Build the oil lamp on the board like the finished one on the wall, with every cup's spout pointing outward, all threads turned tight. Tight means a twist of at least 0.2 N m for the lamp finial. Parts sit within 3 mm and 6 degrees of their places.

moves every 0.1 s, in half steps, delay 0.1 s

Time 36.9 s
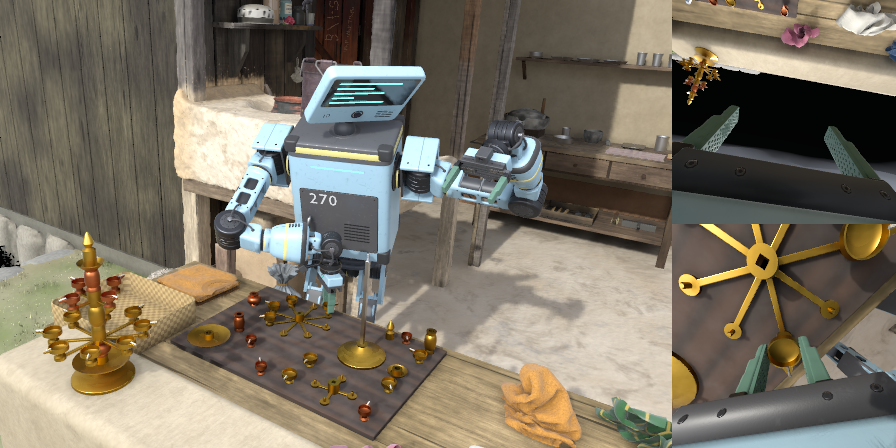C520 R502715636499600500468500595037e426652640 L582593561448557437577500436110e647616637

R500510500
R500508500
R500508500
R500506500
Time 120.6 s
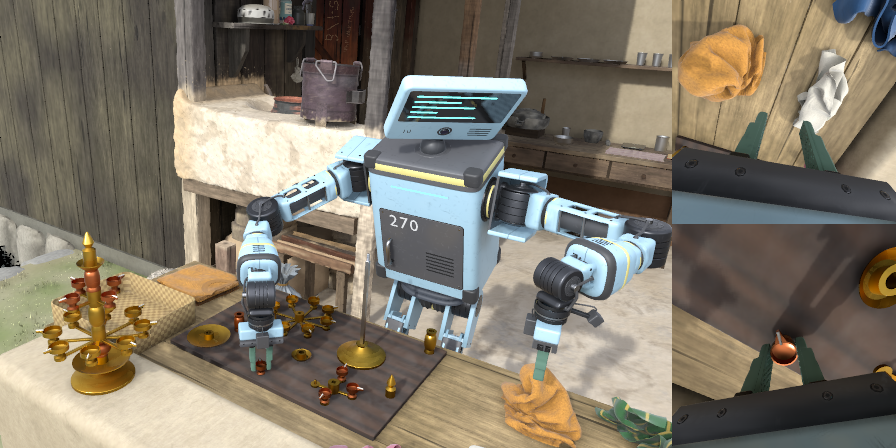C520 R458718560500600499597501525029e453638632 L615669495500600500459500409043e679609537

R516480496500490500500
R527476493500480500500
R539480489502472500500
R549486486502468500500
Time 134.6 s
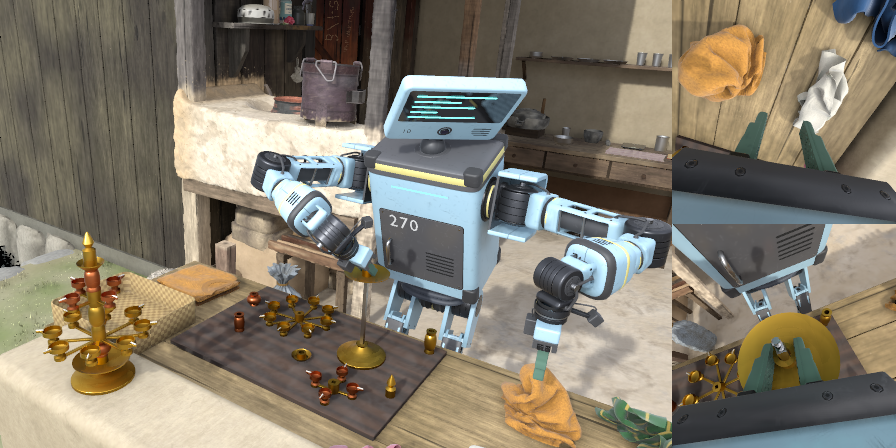C520 R529659586550568553573500432025e459601617 L615669495500600500459500409043e679609537

R500596500e508550487
R500598500e512550486
R500596500e513554488
R500596500e515556490
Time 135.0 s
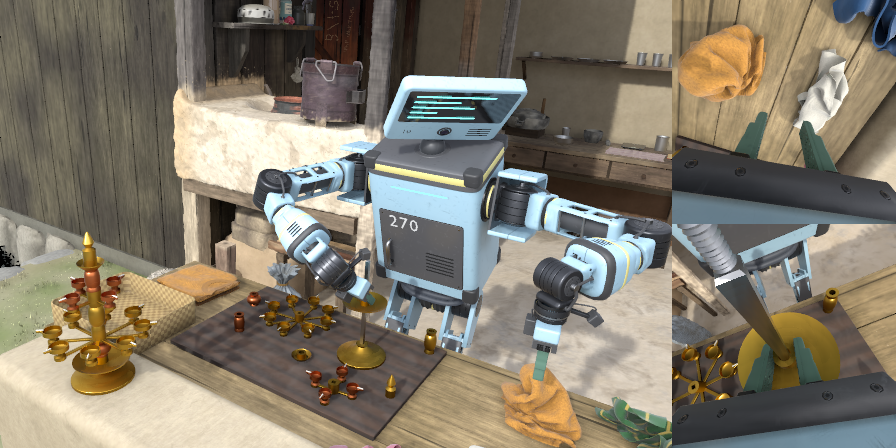C520 R529681586550568554573500432025e461613614 L615669495500600500459500409043e679609537

R500596500e517556492
R500588500e519552492
R500568500
R500544500
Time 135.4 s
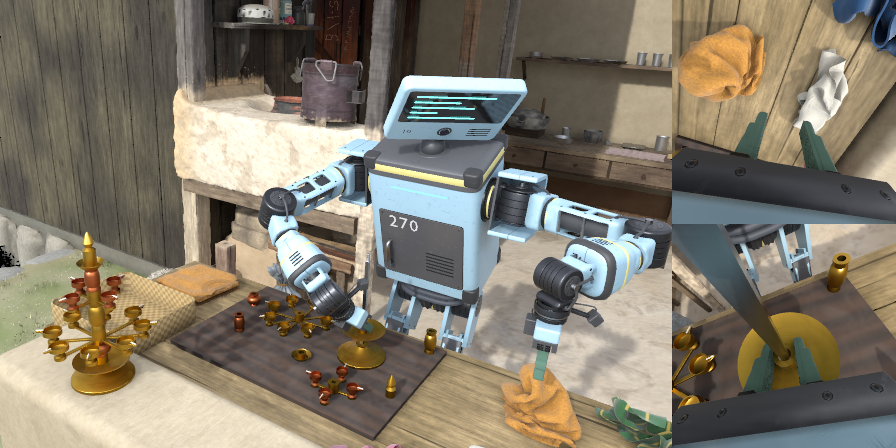C520 R529702586550568554573500432025e465626612 L615669495500600500459500409043e679609537

R500524500
R500512500
hold
hold
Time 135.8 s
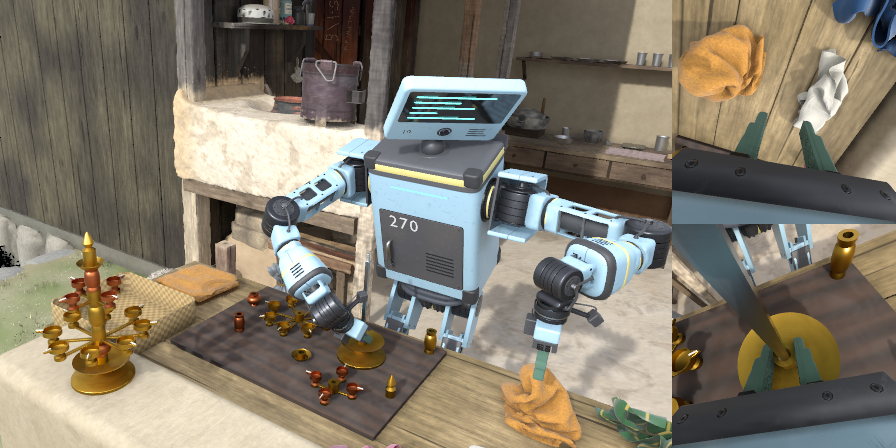C520 R529709586549568554574500432025e466631612 L615669495500600500459500409043e679609537

hold
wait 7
R500500500500500500514
hold
hold
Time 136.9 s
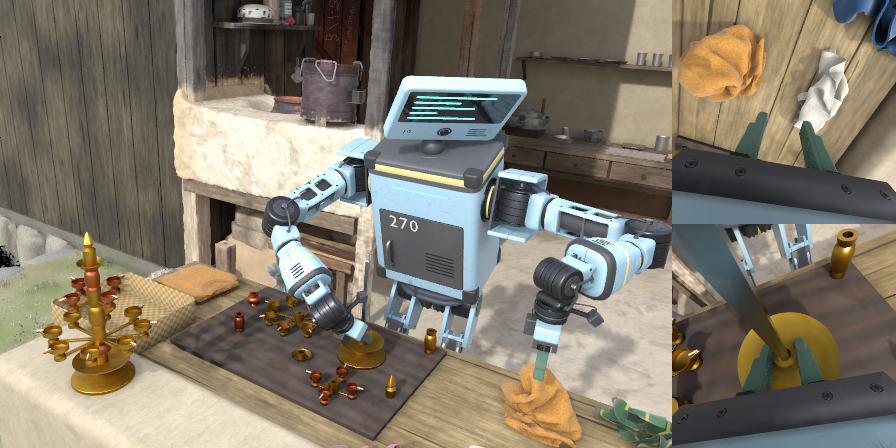C520 R529709586549568554573500432035e467631612 L615669495500600500459500409043e679609537

hold
R500500498
R497494494
R489486491
R470472486
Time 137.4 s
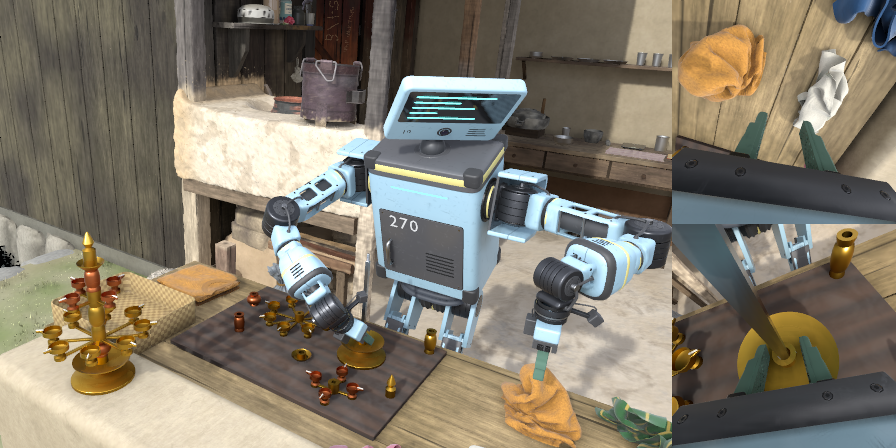C520 R528709586549568554573500432039e467631611 L615669495500600500459500409043e679609537

R450462486
R432462500
R422468522e457468540
R428472535e455466544 L500500500
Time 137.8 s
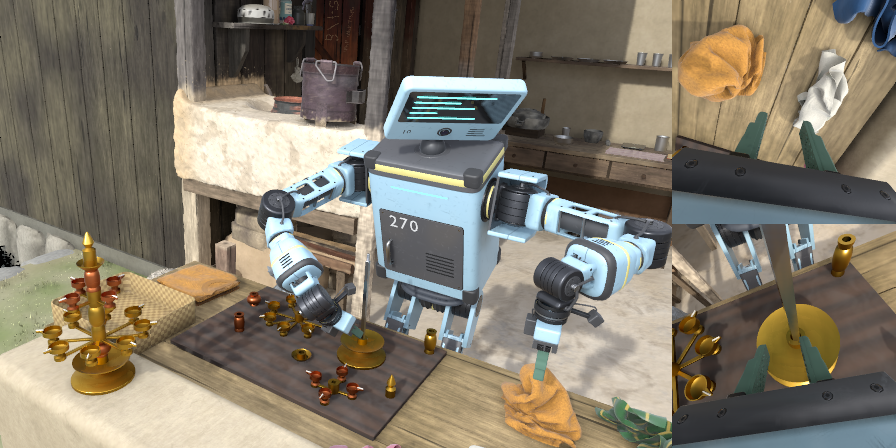C520 R518701584550568554573500432039e462626615 L615669495500600500459500409043e679609537

R449470541
R489470544500500502500
R519468542
R526478529
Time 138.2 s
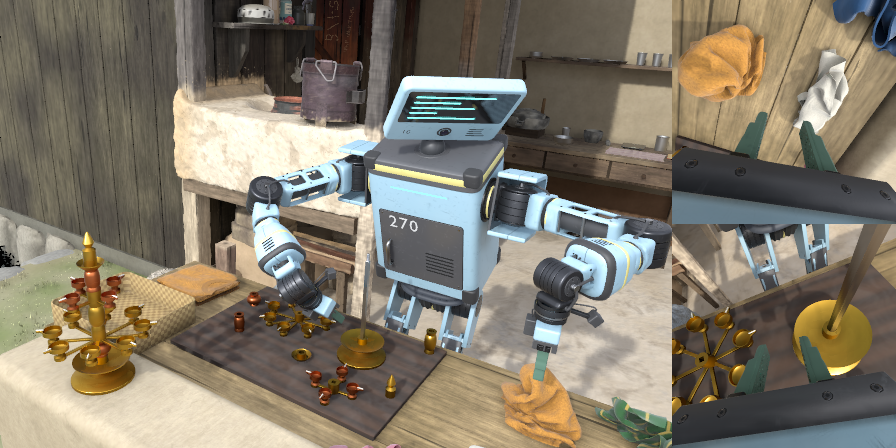C520 R508695593549569553573500432039e453619624 L615669495500600500459500409043e679609537

R518488514
R507496505
hold
R500500500
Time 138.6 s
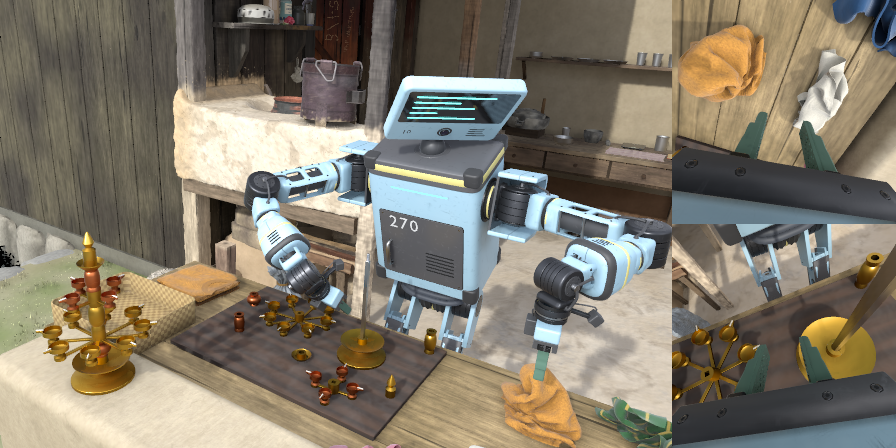C520 R512692597549569553573500432039e452617626 L615669495500600500459500409043e679609537

hold
B499500498
B494499489
B485499473
B475499456
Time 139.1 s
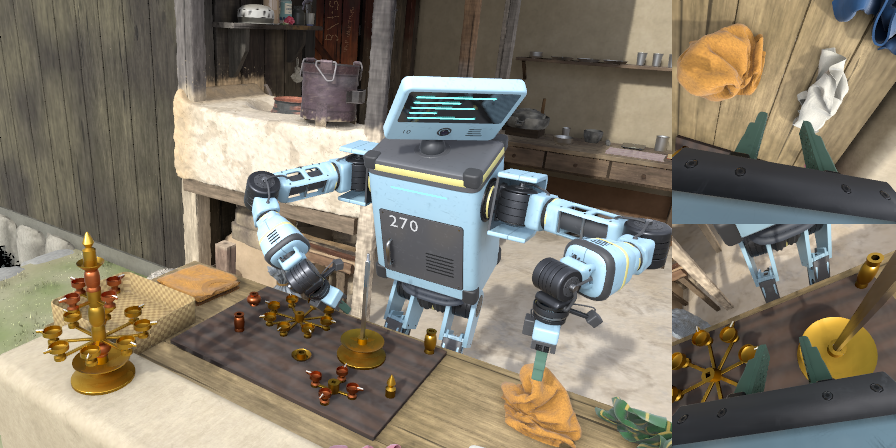C520 R512692598550569553572500431039e452617629 L614669495500600500458501409043e678609536

B468499444
B464498438
B465498439
B469499446
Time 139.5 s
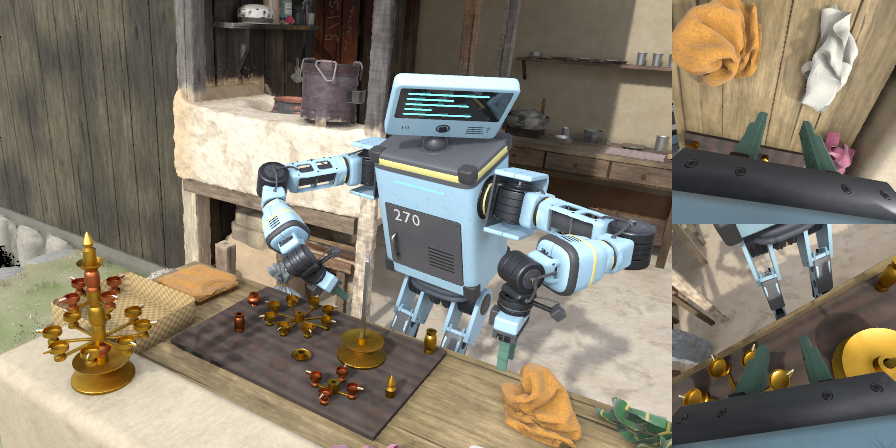C520 R512692622558569544561500420039e458617661 L596669503500600500444500417043e666609533

B476499458
B486499474
hold
hold
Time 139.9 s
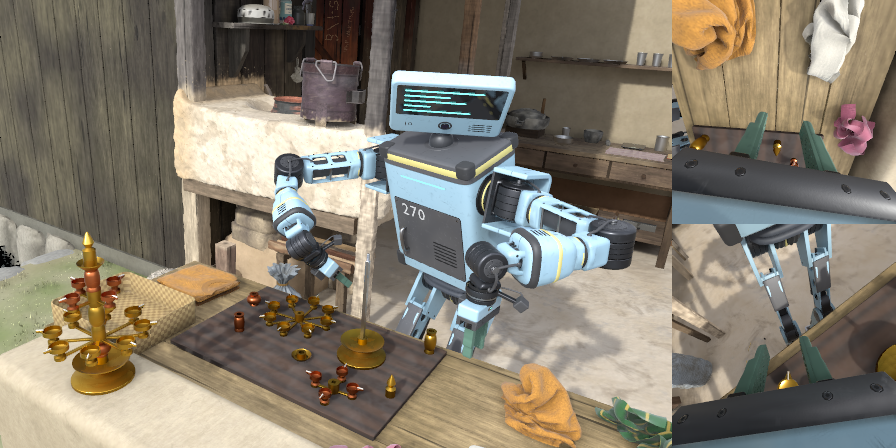C520 R516691641563569536549500413039e466617686 L583669512500600500433500425043e656609532

L498502496500500500500
L500500500
hold
hold
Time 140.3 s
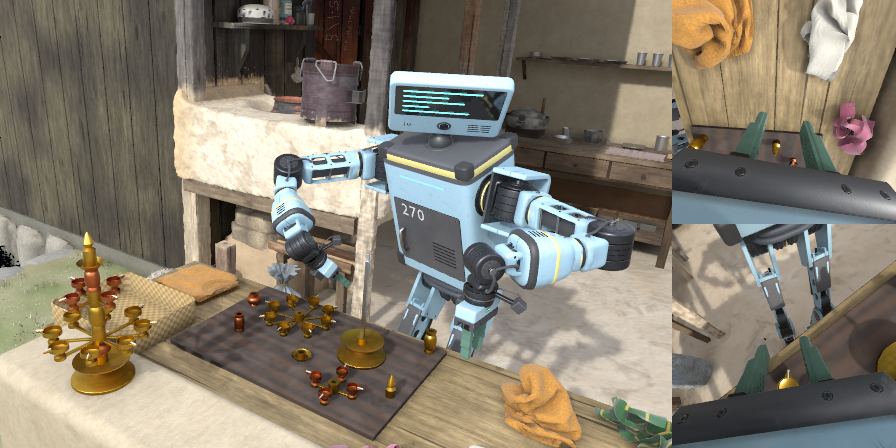C520 R515692640563569536550500413039e466617686 L583669511500600500434500425043e656609532

hold
R496500500500496500524
R492502503500492500500
R481504506500482500500
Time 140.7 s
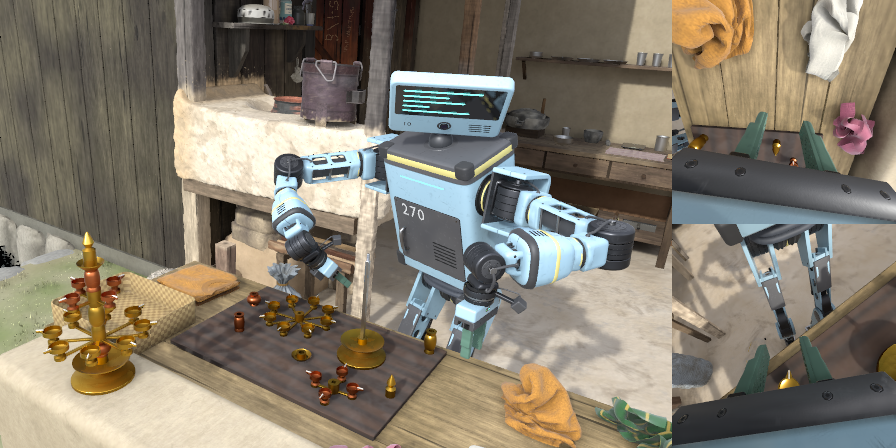C520 R515692640562569537551500414045e466617686 L582669511500600500433500425043e656609532

R469506510500472500500
R463506509500466500500
R459506511500464500500
R457508511500462500500
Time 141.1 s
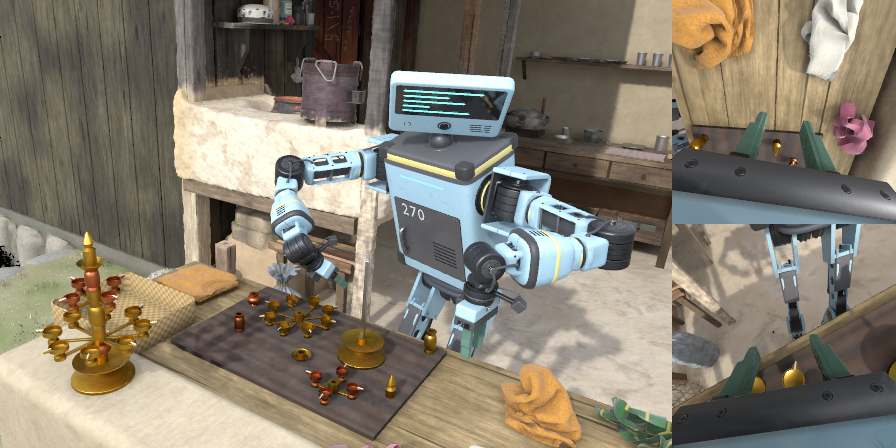C520 R509693642555569548566500425063e467618682 L583669511500600500433500425043e656609532

R457508511500462500500e511496472
R459506511500462500500e511494472
R457506509500462502500e509496477
R457508509500462502500e507498479
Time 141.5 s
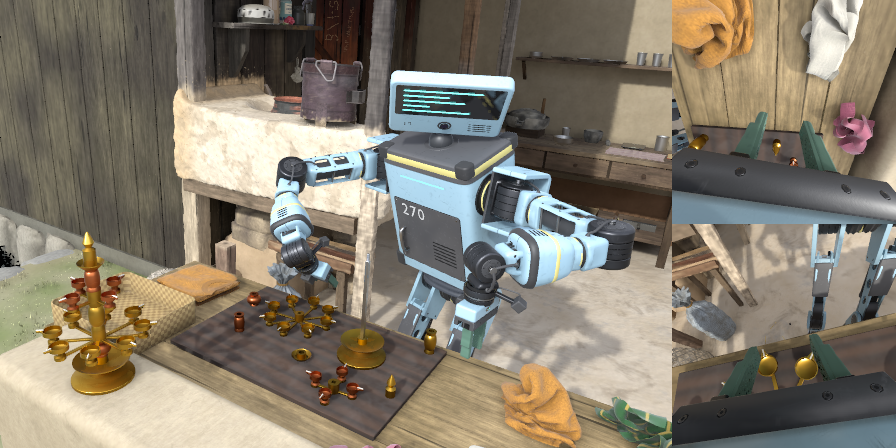C520 R499694645539569561585500447063e469617676 L583669511500600500433500425043e656609532

R457506509500462500500e508496483
R457506509500462500500
R455508508500464500500
R457510507500464500500
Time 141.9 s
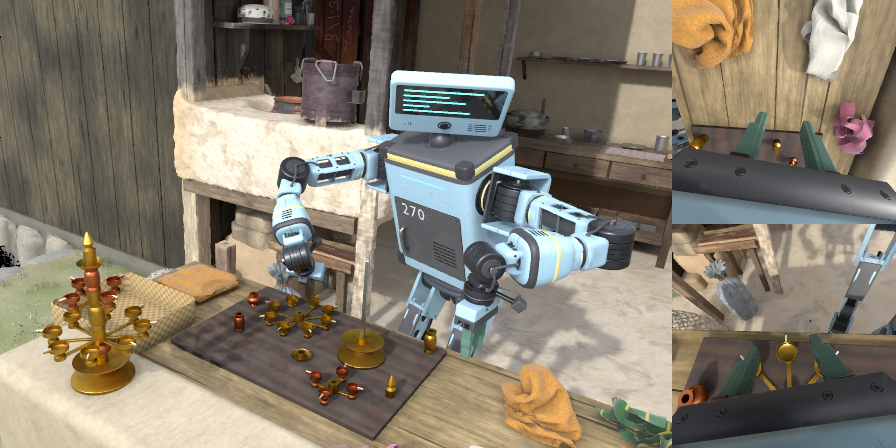C520 R489695647519569570596500473063e471617673 L583669511500600500433500425043e656609532

R457506507500462500500
R456506505500462502500
R456508505500462502500
R456508505500462500500e500486496
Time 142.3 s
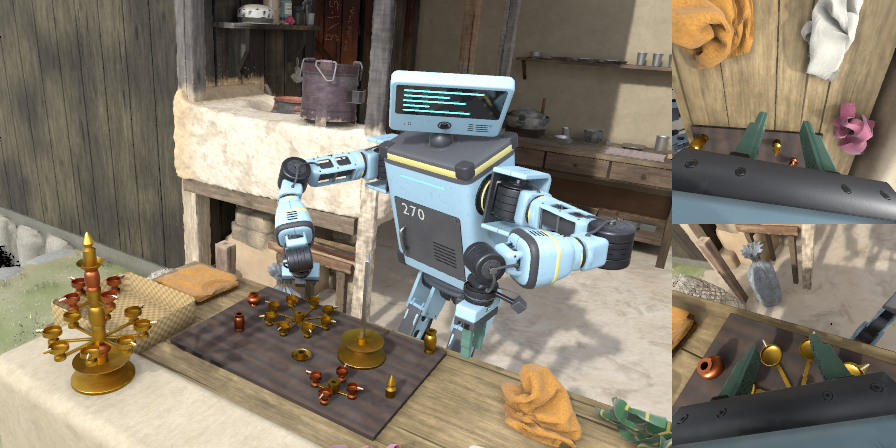C520 R480697649499568573600500501063e472616671 L583669511500600500433500425043e656609532

R456506505500462500500
R456506505500462500500
R456506503500462500500
R456508503500464500500
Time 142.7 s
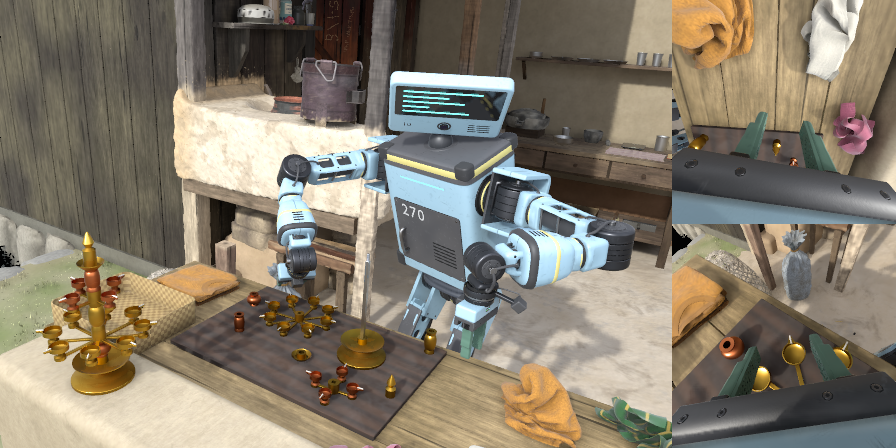C520 R470699650478568570595500530063e471614671 L583669511500600500433500425043e656610532

R456506503500464500500
R456506503500462500500e491500521
R458508503500462500500e488506530
R458508503500462500500e486512536
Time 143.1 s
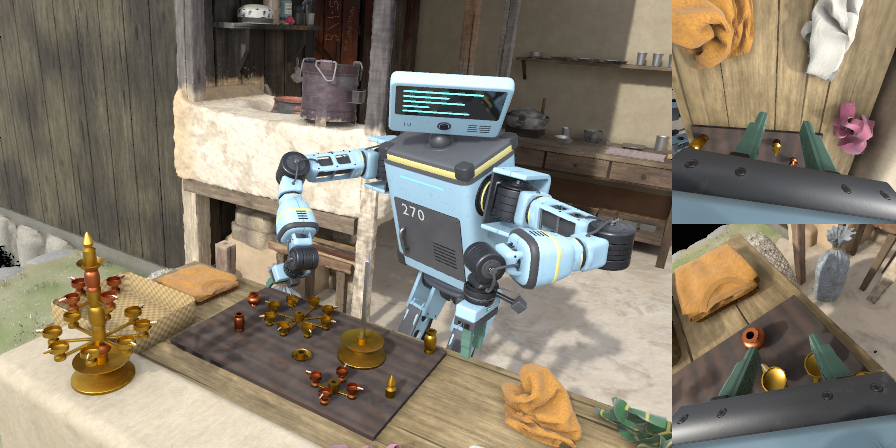C520 R460700651459568561583500556063e470613674 L583669511500600500433500425043e656609532

R458506501500462500500e486510536
R458508501500464500500e487512540
R460510501500464500500e486520546
R464514500498468502500e488524546
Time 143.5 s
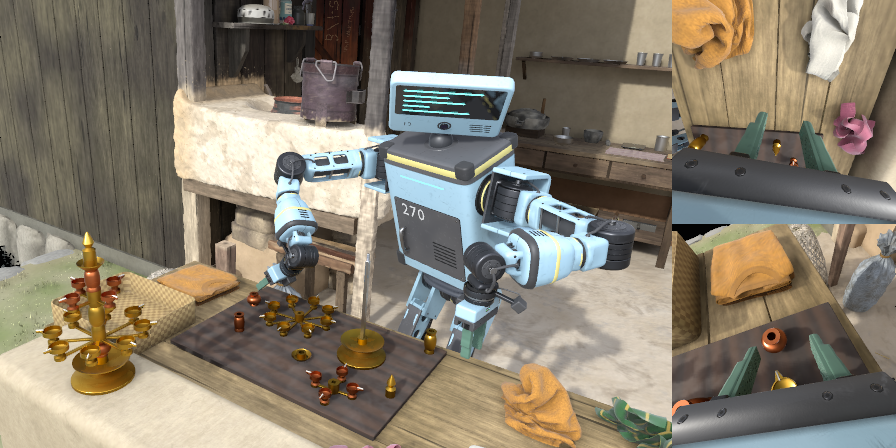C520 R451702651444568547564499577063e467615683 L583669511500600500433500425043e656609532

R472520501500474500500e492526537
R484518500500484500500e497522525
R494516499e499518512
R498510498500498500500e500512504
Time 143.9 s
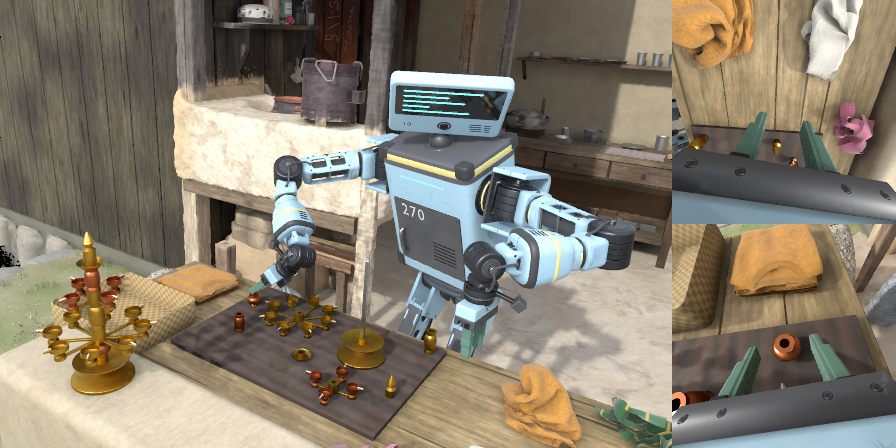C520 R445705652436568535547499588063e465620691 L583669511500600500433500425043e656609532

hold
hold
hold
R498506502
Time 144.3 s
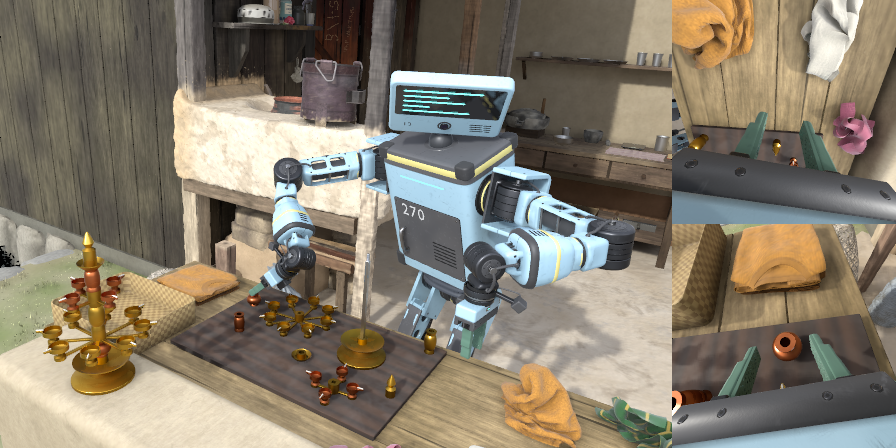C520 R444707651435568534547499588063e465622691 L583669511500600500433500425043e656609532

R496512502
R489526507498498502500
R483540510e503530508
R483544510500500500500e505540511
